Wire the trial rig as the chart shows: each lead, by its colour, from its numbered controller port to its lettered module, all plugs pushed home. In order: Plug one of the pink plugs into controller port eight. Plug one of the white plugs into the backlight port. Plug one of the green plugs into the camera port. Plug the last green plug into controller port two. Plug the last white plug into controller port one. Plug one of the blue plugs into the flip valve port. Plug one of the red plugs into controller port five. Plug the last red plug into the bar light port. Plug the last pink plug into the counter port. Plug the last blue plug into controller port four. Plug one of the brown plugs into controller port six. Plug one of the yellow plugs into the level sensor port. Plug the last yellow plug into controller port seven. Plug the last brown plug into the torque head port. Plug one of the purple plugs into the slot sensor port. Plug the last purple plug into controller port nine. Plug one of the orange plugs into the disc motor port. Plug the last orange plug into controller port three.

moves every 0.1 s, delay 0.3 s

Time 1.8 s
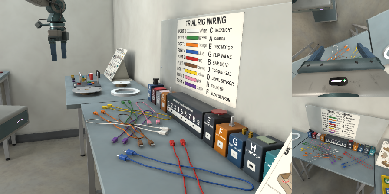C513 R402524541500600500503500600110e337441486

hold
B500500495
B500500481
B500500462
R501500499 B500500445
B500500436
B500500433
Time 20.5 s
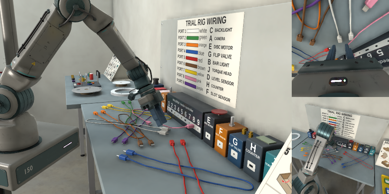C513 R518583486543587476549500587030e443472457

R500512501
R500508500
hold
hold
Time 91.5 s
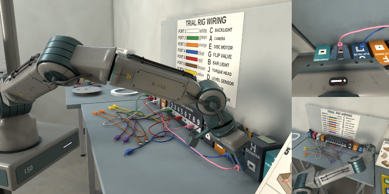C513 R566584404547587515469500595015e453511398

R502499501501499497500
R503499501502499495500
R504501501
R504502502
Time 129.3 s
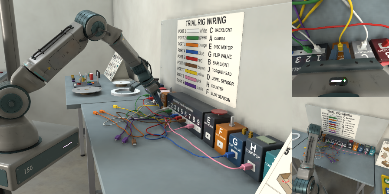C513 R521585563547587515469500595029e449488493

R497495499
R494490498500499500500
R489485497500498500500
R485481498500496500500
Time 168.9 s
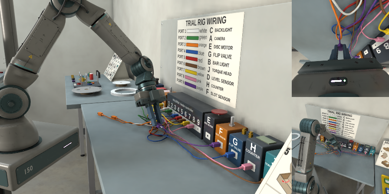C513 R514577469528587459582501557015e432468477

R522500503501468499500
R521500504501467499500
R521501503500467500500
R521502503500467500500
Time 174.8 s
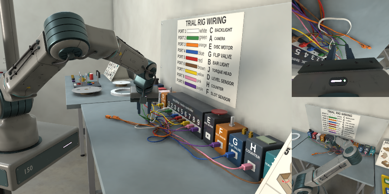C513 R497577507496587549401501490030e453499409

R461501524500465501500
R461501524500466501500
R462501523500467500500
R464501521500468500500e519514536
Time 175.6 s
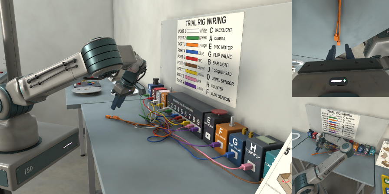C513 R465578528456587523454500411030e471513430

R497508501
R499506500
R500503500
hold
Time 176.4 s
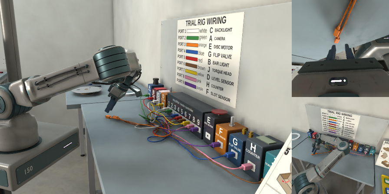C513 R457583532451586512475500403030e475518439

R500503502500508499500
R499505503500513500500
R500506504500517500500
R500506505500519500500
R500505504500519500500
R500505503500516500500
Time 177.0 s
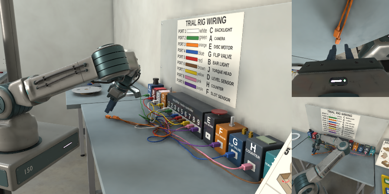C513 R457585533453587517465500406027e474516438

R500506502500511500500e498498495
R500510502500506500500
R500513501
R500512500
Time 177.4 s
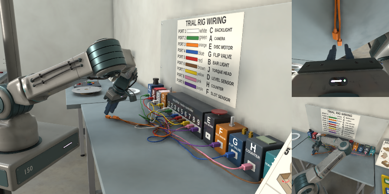C513 R457587535459587528442500418027e472512434

R500508500
hold
hold
R500501499500500500473
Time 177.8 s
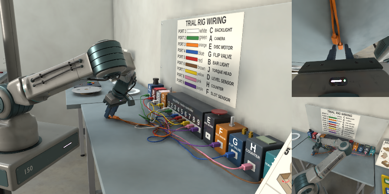C513 R457592535461587530438500421027e473514434

hold
hold
hold
hold
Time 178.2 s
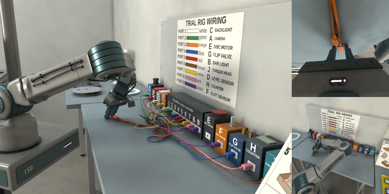C513 R457592535461587531438500421025e473514434

hold
hold
hold
hold
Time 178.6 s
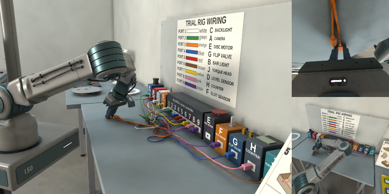C513 R457592535461587531438500421015e473514434

hold
hold
hold
R497493498
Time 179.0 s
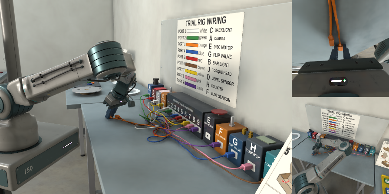C513 R457592535461587531438500421015e473514434

R495483495
R495473491500501500500
R498468487500504500500
R506470481500510500500
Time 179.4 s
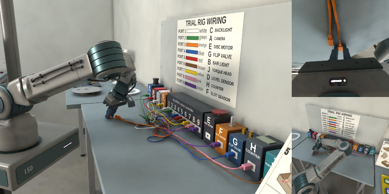C513 R457592535461587531438500421015e473514434

R516478476500516500500
R529488470500523500500
R539497466500529500500e473489461
R545501463500532500500e471489464
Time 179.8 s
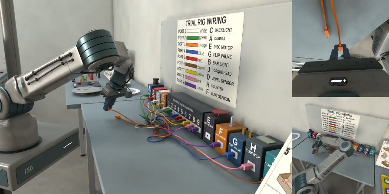C513 R457580530464587533433500426015e466505426

R548501461500533500500
R548501461500534500500
R549500460500534500500
R549501459500534499500
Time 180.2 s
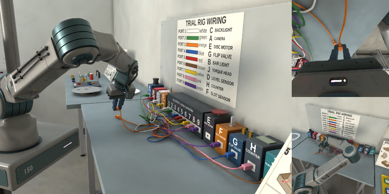C513 R472577516479587545410500457015e455500411

R549501459500534499500
R549500459500534499500
R550500459500534500500e488482509
R550501458500534500500e493483513
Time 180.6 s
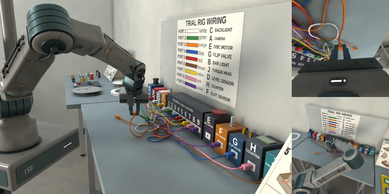C513 R492577499503587550400500505015e443492404

R549501457500534500500e497483519
R549500457499534499500e501484525
R549501459499533499500e507487529
R547504462500530499500e513492530
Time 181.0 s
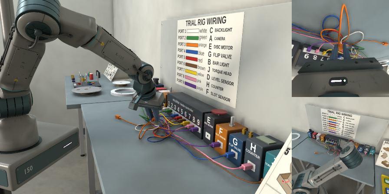C513 R513577481526587543415500552015e438485407

R544508467500527500500e518498529
R537512476499521500500e521504524
R530514486499514500500e521508519
R521513495500507500500e517509513
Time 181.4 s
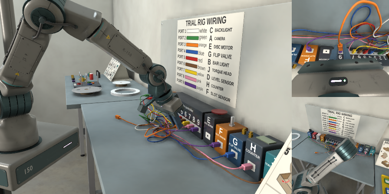C513 R533578464543586527448500585015e440480417

R514510502500503500500e513509508
R508505503
R504502502
R502500501
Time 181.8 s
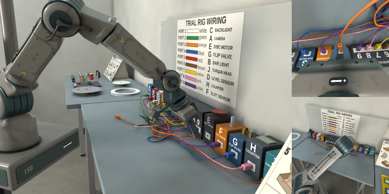C513 R546583456547587516468500595015e448483424

hold
hold
hold
hold
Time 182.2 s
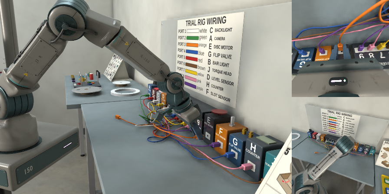C513 R549585457548587516469500595015e450485425

R500500502
R500500503
R503500503
R505500502
R506501502
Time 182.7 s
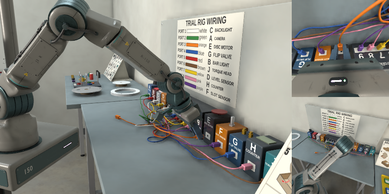C513 R549585458548587516469500595015e450485425

R506501502
R505501501
R505501502
R507500503
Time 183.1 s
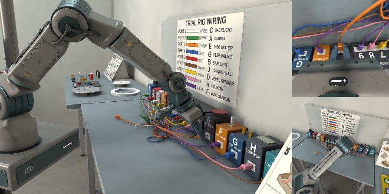C513 R551585459548587516469500595015e452486426

R510500504
R512500504
R512499504
R510499504
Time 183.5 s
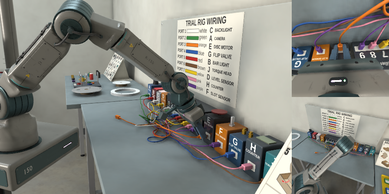C513 R552585459547587515469500595015e453488426

hold
hold
R505500503
R501500501501499497515
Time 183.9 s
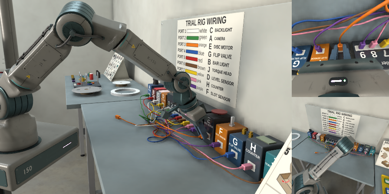C513 R553585459546588515469500595015e455489427

R500500501500499498512
R500500500500500499500
hold
R499499499
R497495498
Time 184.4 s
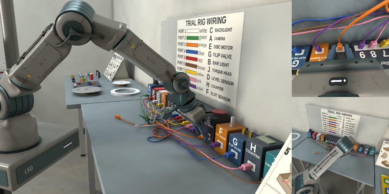C513 R553585460547587516468500595027e454488427

R493490497
R488485498500498500500
R483482503500496500500
R476484511500490500500
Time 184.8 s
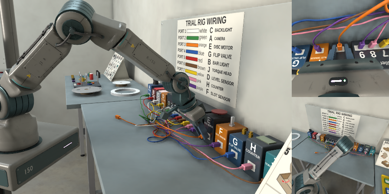C513 R553585460548587516468500595027e453487427

R470488521500484500503
R464495531500477500500
R459499539500472500500
R456502543500469501500e495510474
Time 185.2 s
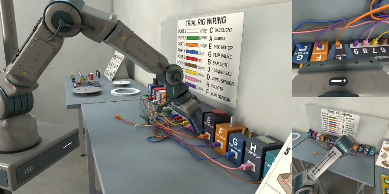C513 R546578461547586519462500592027e447482424

R454502545500468501500e500515475
R453502545500467500500
R453501545500467500500
R453501544500467501500
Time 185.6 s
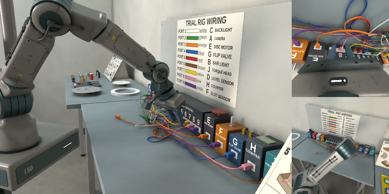C513 R530577476537587534431501572030e442483416

R453502544500467501500
R452502543501467501500
R452501543501467501500
R453502542500467501500
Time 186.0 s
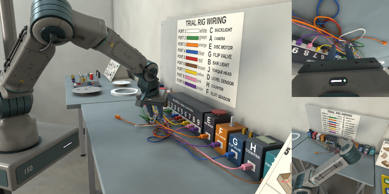C513 R510577494517587546406501533030e445489410

R453502541500467500500e527521517
R454501540500468500500e528521522
R457501537500470500500
R464504531500475501500
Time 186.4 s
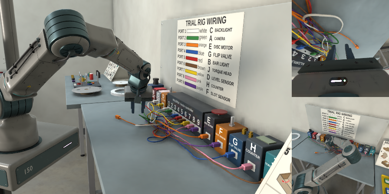C513 R490578512493587549401500485030e453497412

R471507524500480501500
R482509515500487500500
R491510508500493500500
R497508503
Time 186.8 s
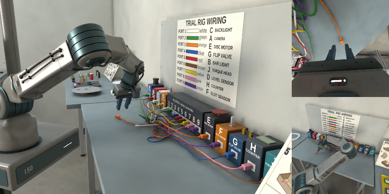C513 R473579528473587541416500446030e464504423

R499506500
hold
hold
hold
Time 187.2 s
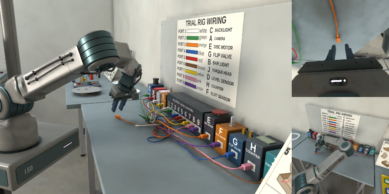C513 R467583533468587537424500435030e468507428

hold
hold
R502508503
R504516505501499500500
R503520504
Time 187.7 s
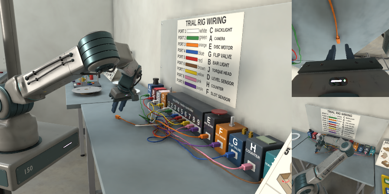C513 R467583532468587538424500435030e468508428

R502517502
R500512500
R500507500
R500504499
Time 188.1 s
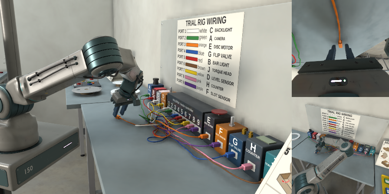C513 R468590534467586538424500434030e470511430

hold
hold
R500500500500500500470
hold
hold
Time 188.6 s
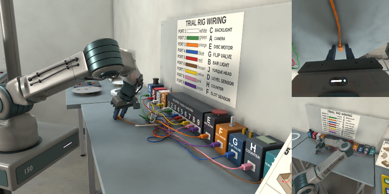C513 R468592534467586538424500434030e471512430

hold
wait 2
R499492499
R499482499
R500470499500501500500e493488496
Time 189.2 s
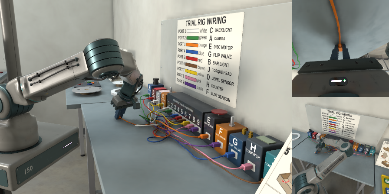C513 R468592534467586538424500434012e471512430

R502464500500504500500e490484495
R507467500500509500500e488482494
R513475499500515500500
R520487498500521501500
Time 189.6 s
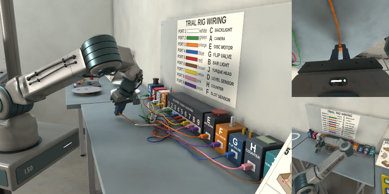C513 R468586534468587538424500435012e469509429

R525496498500526500500
R528500498500529500500
R529501497500531500500
R530501496500531500500
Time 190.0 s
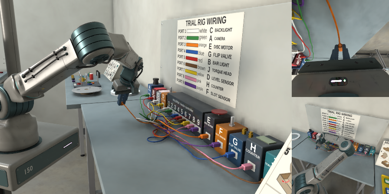C513 R474575533476587544412500452012e464501426

R530501496500531499500
R530500495500531499500
R530500495500531500500
R530500495500531500500
